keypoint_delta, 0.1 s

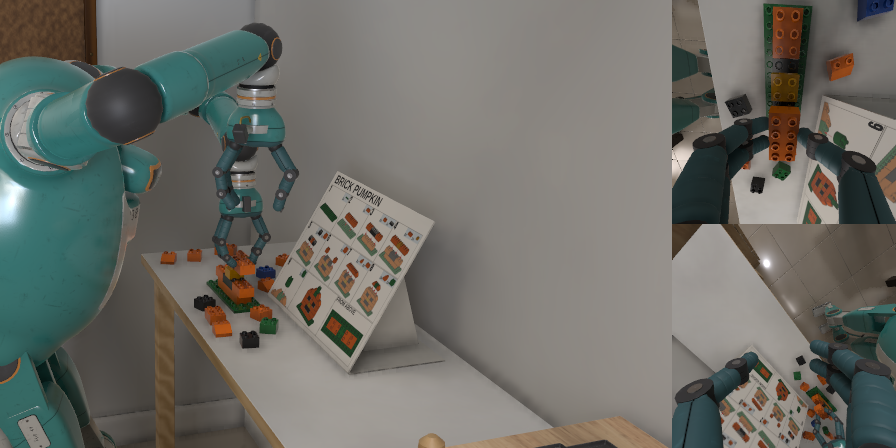R -111 356 1442, 1 100 1, -98 1 20, 56, tips 0 -37 146, 12 36 147, -12 36 147. L -168 583 1862, 4 99 -9, 92 0 40, 27, tips 0 22 145, 12 -23 146, -12 -23 146. Base. Camera 681, 1 26 97, 100 -4 0

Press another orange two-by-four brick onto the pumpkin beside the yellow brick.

R500500500t500500500i500500500m500500501 L499504501486500493514500504t500494499i500505499m500505499 B500500500
